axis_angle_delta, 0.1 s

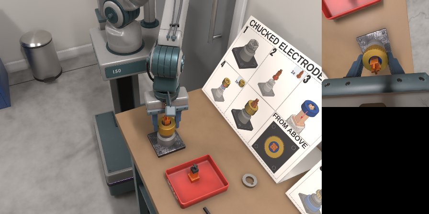R 600 -1 81, 0 0 -100, -14 -99 0, 52. Base. Camera 1122 -185 712, -67 22 -71, 31 95 -1

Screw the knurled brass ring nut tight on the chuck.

position: -0.1 -0.2 0.0; rotation: -0.67 0.22 0.70 0.7; gripper: 6.6
base: 0.0 0.0 0.0
